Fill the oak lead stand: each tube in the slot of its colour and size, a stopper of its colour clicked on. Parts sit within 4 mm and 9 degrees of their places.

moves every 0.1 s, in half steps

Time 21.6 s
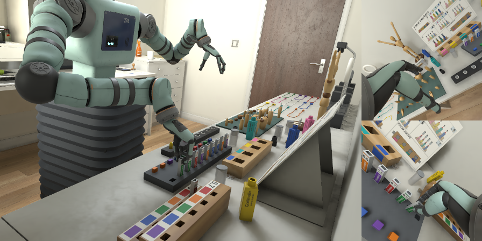C517 R512577421500600500582500443001t513528605i514547606m505537562e427527397 L541528558500600500409500541080t513510603i518411604m503410605e495521628

Rt501512496i502488495m500500497
R500498500
Rt502512496i502490496m500500497
Ri501490496
R497496500m500500497
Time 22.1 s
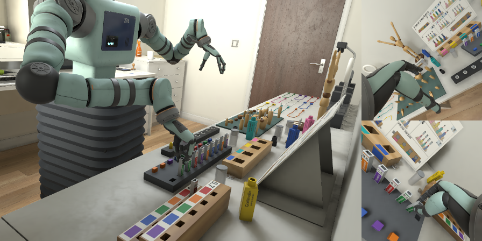C517 R512577421500600500582500443000t513530604i515547606m505537558e428527397 L541528558500600500409500541080t513510603i518411604m503410605e495521628

R497488500
R497478500
R498464501m500500498
R499454496
R503452465
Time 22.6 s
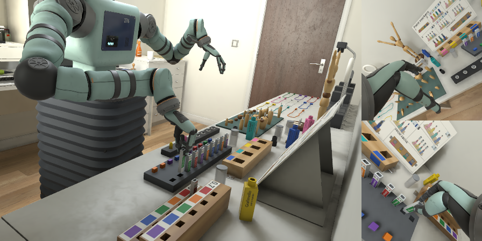C517 R512569420500600500582500443000t513530604i514547606m505537555e428524395 L541528558500600500409500541080t513510603i518411604m503410605e495521628

R505454432500502500500m500500498
R508458410500504500500
R509462401500504500500e483450475
R507464400499504498500
R507464400499504498500
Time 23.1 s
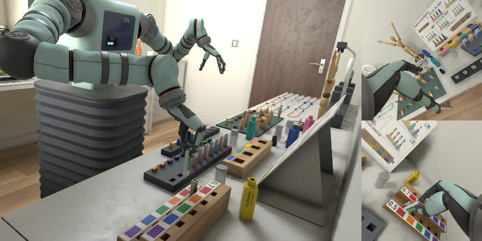C517 R514559395500600500581500441000t513530604i514547606m505537553e423512389 L541528558500600500409500541080t513510603i518411604m503410605e495521628

R509466401499504498500
R510468400499504498500
R510482400499504498500
R508502407497504500500
R504526438498504501500
